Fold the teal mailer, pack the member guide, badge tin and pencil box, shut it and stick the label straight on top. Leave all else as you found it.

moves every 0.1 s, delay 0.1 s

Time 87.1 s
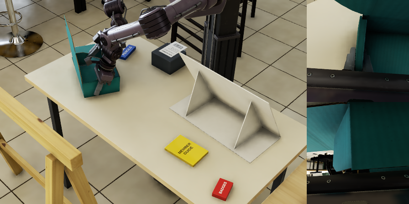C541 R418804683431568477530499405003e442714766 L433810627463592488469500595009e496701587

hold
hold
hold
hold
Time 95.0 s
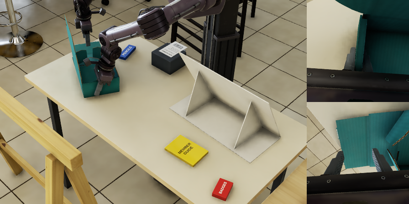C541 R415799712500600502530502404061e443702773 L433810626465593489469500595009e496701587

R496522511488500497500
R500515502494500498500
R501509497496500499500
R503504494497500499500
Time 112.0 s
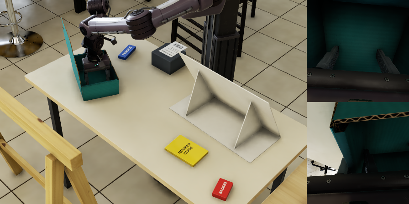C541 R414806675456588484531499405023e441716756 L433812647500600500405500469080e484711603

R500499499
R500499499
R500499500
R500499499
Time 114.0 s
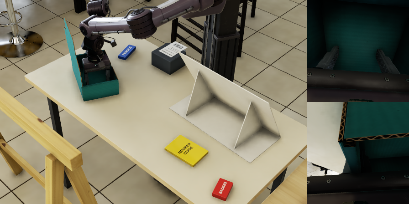C541 R414810676456589485532500405016e441717756 L433812646500600500405500469080e484711604

R501502498 L502508499
R501498498500501502500 L503507497
R500494498 L504504491
R501491498 L505500485
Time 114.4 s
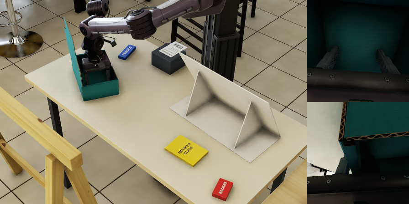C541 R414809676456589485532499405030e441717756 L433812646500600501405500469080e485711602

R501491499 L505498484
R502493499 L504496489
L502495495
hold
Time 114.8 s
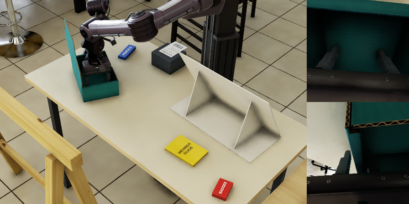C541 R414806675455588485531500405030e441716757 L435811640500600500405500469080e487710599

hold
hold
hold
hold
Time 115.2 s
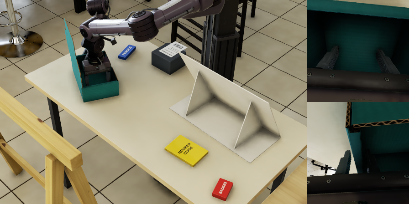C541 R414806676455588485531500405030e441716757 L434811640500600500405500469080e487710599

hold
L502500499
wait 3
R501498500 L501498500
R501494500e499493498 L501494500e498494503
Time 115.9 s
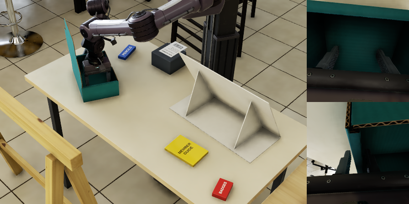C541 R414806676455588485531500405030e441716757 L435810640500600500405500469080e487710598

R501487501e499486498 L501488500e498488503
R501481501e500483499 L501482501e498484503
R501477501e500481499 L501477501e499480502
R501475500e500479499 L501475500e499479501
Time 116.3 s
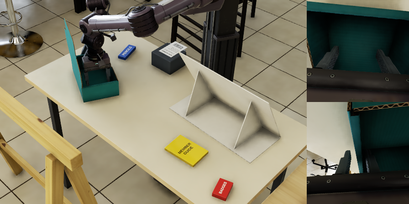C541 R414798676455588485531500405030e441708757 L435803640500600500405500468080e487702598

R501477500e500479498 L502476500e499480502
R501478500e500479498 L501477500e498479502
R501480500e500481498 L501480500e498481503
R501480500e500481498 L501481501e498482503
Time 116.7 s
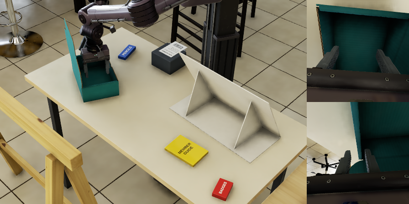C541 R414788676455588485531500405030e441699757 L435793640500600500405500468080e487693598

R501480500e500481499 L501480501e498481503
R501479500e500480499 L501479500e498480502
R501480501e500481499 L502479500e499481502
R501480501e500481498 L502480500e499482502
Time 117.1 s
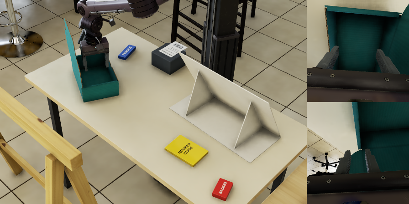C541 R414779676455588485531500405030e441690757 L435784640500600500405500468080e487684598

R501480500e500481498 L501480500e498482503
R501479500e500481498 L501480500e498481503
R501480500e500481498 L501481501e498482503
R502482501e500482498 L501482501e498483503
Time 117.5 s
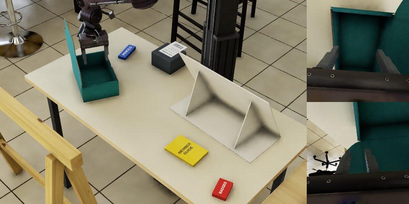C541 R414771676455588485531500405030e441681757 L435775640500600500405500468080e487675598

R502485501e500484498 L501484500e498484503
R501491500e501488498 L502490500e498489504
hold
hold
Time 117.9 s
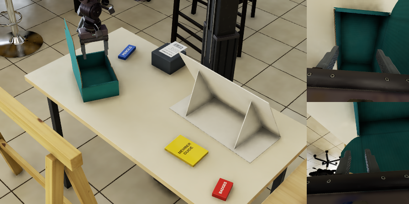C541 R414767676455588485531500405030e441676756 L435771640500600500405500469080e487670599

hold
L500498500
hold
R504499504501500499500 L503499496500500500530
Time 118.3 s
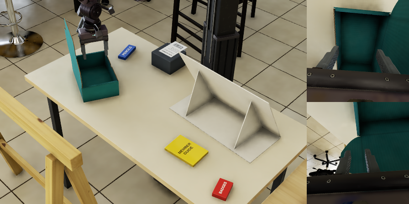C541 R414767676455588485531500405030e441676756 L435771640500600500405500469080e487670599

R511503513502500495500 L508499487500499500500
R520510525503500490500 L515499474
R532516540505500485500 L523499458500498500500
R541519550507500480500e506503527 L529499446500497500500
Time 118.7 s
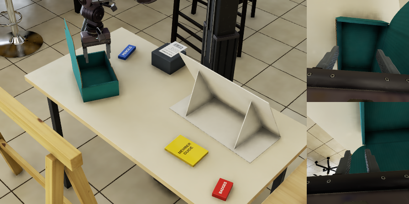C541 R422771686468594490531500405030e443677763 L440771629500600500406500467080e494669590

R544520553507500478500e507501527 L531499442500497500500
R539518548507500480500e507502523 L531500442500498500500
R529514537505500485500e506503515 L530500443500498500500
R518508523503500491500e503501508 L530500443500497500500
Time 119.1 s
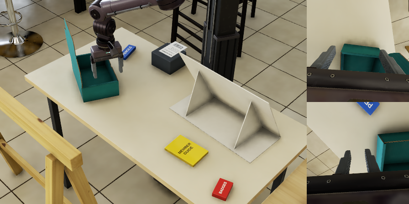C541 R438779706496600499531500405030e446678774 L453771603500600500407500463108e513666575

R509503511502500496500 L529500443500497500500e534493484
L529503445500497500500e530495488
L528508447500497500500e527498491
L527515450500497500500e520502495
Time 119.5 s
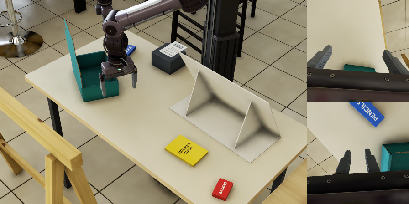C541 R441780709500600500531500405030e446678775 L466774578500600501409500459110e528664569

L525522452499497500500
L524529454499498500500
L523534456500498500500
L523535457500497500500
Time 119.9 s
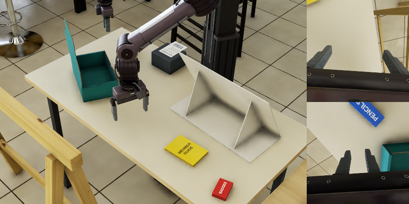C541 R440780709500600500531500405030e446677775 L476786557500600501411501455110e532668569

R500499501 L523536458499497500500
L520532462499498501500
L515523472499498501500
L510513484
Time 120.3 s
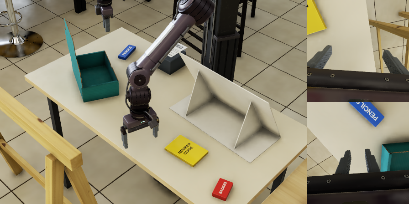C541 R440780709500600500531500405030e446677775 L485801540500600501412500452110e529677571

L504504494
hold
hold
hold
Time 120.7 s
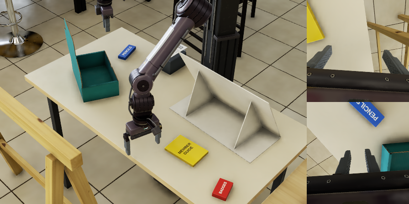C541 R440780709500600500531500405030e446677775 L485802538500600500412500452110e528678572

L501499501
hold
R500499502 L501498502
hold
R501500502
hold
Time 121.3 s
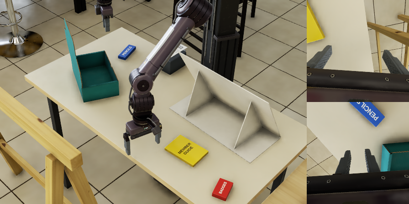C541 R440780709500600500531500405030e446677775 L485802538500600500412500452110e528678572

hold
hold
B501497507
B504490521
R500499502 B508482538
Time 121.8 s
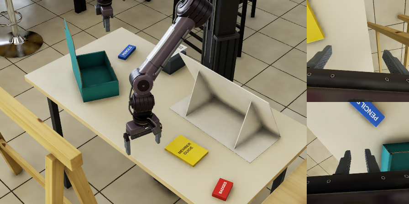C541 R440780708500600500533501405030e443677774 L487802538500600500413500451110e531678573

B512476552
B514472561
L499499502 B514470565
B514471563
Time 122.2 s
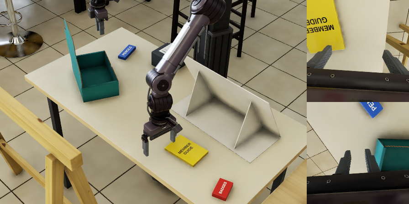C541 R431780699500600500548500412030e422677763 L506802539500600500422500437110e544678581

B513475556
B510480545
B506487530
B502495513
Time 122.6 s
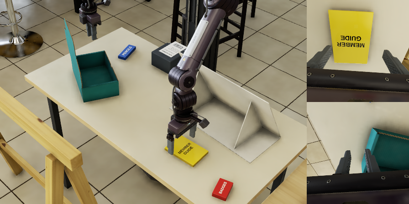C541 R424780689500600500561500421030e407677752 L524802543500600500433500425110e554678589

hold
hold
hold
hold
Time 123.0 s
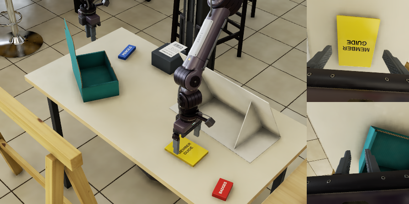C541 R425780688500600500562501421030e407677752 L526802543500600500434500425110e554678589

hold
hold
hold
hold
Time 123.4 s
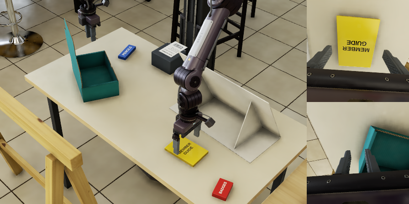C541 R424780688500600500562500421030e407677752 L525802543500600500434500425110e554678589

hold
L502511503
L502523505500499500500
L501521505
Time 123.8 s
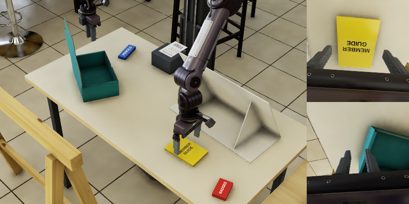C541 R424780688500600500562500421030e407677752 L526806543500600500434500424110e552682590

L500513502
L501508502
L501505502
hold
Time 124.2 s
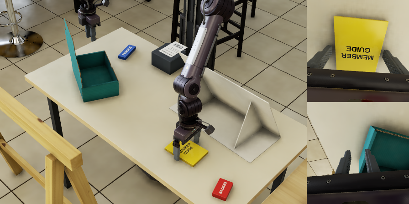C541 R424780688500600500562500421030e407677752 L526812544500600500435500424110e549687592

hold
hold
L500498501500500499480
hold
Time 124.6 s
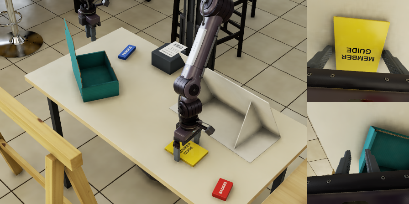C541 R424780688500600500562500421030e407677752 L526812544500600500435500424110e548687592

hold
hold
hold
hold
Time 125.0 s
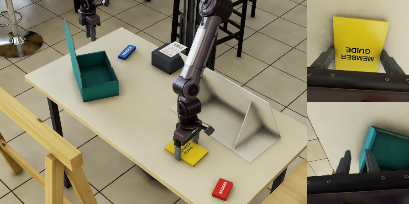C541 R424780688500600500562500421030e407677752 L526812544500600500435500424095e548687592

hold
L500499502500500500494
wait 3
L500488503
L497476505500499501500
L489470514500496501500
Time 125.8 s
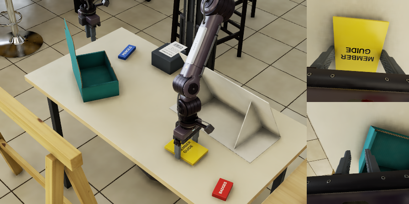C541 R424780687500600500562500421030e407677752 L525808544500600500435500424095e552683590

L479470527500492500500
L469472537500489500500
L463476543500487500500e502488497
L460478546500487500500
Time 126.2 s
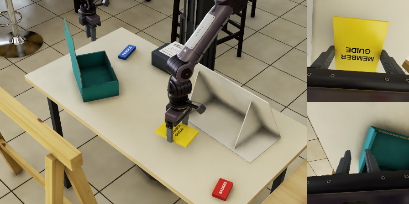C541 R424780688500600500562500421030e407677752 L515797556500600500446499416095e559676589

L460479546501487500500
L460481545501486500500
L460484546500486500500
L461489546500487500500e472505499
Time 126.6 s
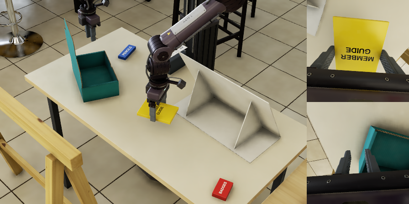C541 R424780688500600500562500421030e407677752 L497789576500600500465500406095e557673588

L460493546500487500500
L460495545500487500500
L460498546500487500500
L460499546501487500500
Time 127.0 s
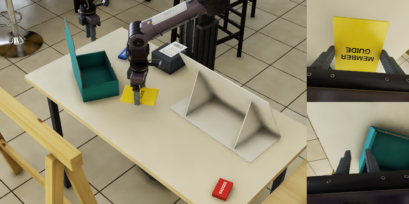C541 R424780688500600500562500421030e407677752 L477786598500600499486499401095e540679589

L460499546501487500500
L461499545500487501500e457513516
L461499545500487501500e456511519
L460498545500487500500
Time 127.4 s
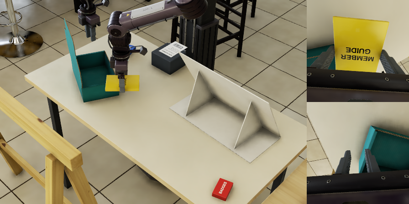C541 R424780688500600500562500421030e407677752 L462786616500600500504500400095e527683594

L461499545500487500500
L462499545500487501500
L464499542500488501500
L472499533500491500500
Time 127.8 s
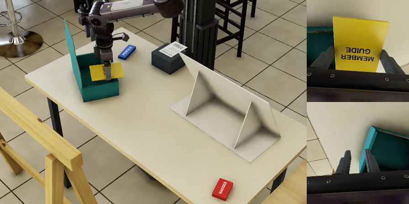C541 R424780688500600500562500421030e407677752 L442786638500600500526500403095e505690609

L482498521500494500500
L492499510
L499499502500499501500
hold
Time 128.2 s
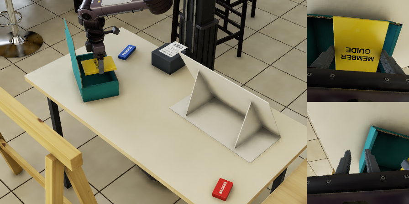C541 R424780688500600500562500421030e407677752 L436786644500600500531500405095e500691615

hold
hold
hold
hold
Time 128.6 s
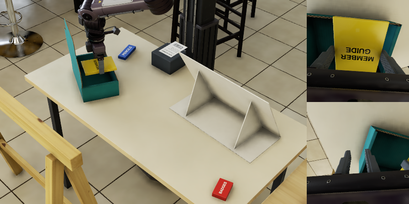C541 R424780688500600500562500421030e407677752 L437786643500600500532500405095e500691615

L502499500
hold
hold
L497502498
L492508496
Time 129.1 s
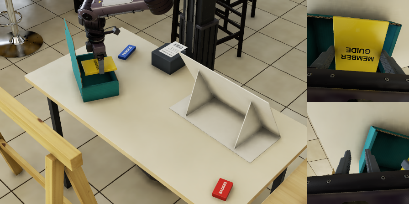C541 R424780688500600500562500421030e407677752 L436787643499600500532500405095e500691615

L491516497
L493524498
L496531498499499500500e489508522
L499533499
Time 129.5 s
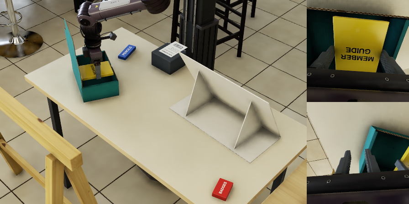C541 R424780688500600500562500421030e407677752 L432796642500600500532500405095e496694623

L501528500
L502522500
L501516499
L501511499
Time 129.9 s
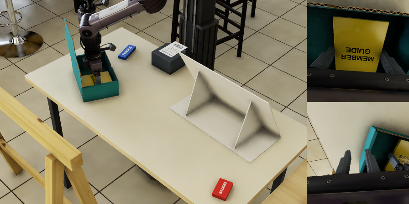C541 R424780688500600500562500421030e407677752 L432808642500600499532499405095e494698631

L501506500
L502504500500500500510
L502502501500500500508
L502499500
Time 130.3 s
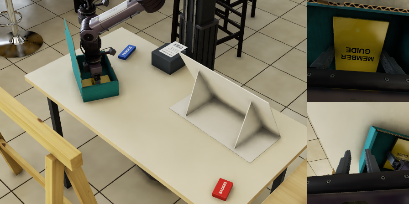C541 R424780688500600500562500421030e407677752 L432811642500600499532499405095e493699634

hold
hold
hold
hold
hold
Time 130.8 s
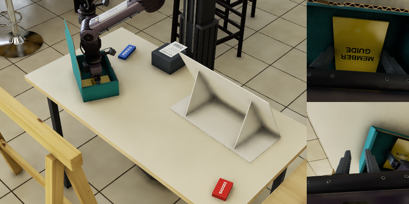C541 R424780688500600500562500421030e407677752 L432811642500600500532500405102e493699634

hold
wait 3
L503498500
hold
hold
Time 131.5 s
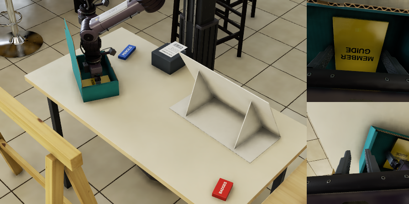C541 R424780688500600500562500421030e407677752 L432811642500600499532499405103e493699633

hold
L502491500
L503481500
L503468500
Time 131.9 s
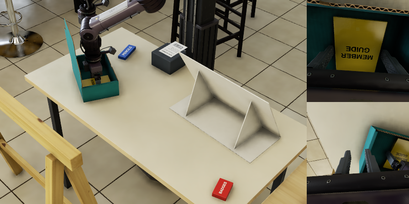C541 R424780688500600500562500421030e407677752 L432807642500600499532499405103e494698629

L503459499
L506457495501499500500e506482474
L511462490501498500469e510483473
L520473480500495500500e519489471
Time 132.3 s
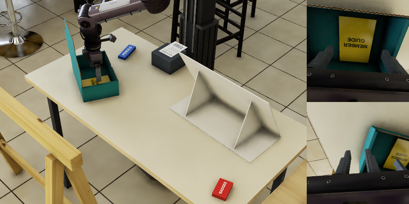C541 R424780688500600500562500421030e407677752 L434790639499600500534500406103e499691616

L530484469500492500500e528494469
L538492460500490500500e536496468
L543498455501489500500e541496470
L545500454501489500500
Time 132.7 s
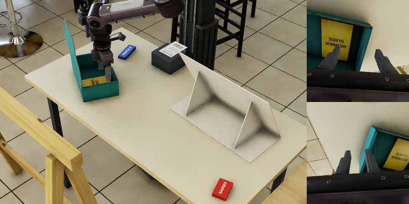C541 R424780688500600500562500421030e407677752 L449786623499600500547500412072e515688602

L544500454500489500500
L544500455500488499500
L543500455500488499500
L544500455500488500500e539490488
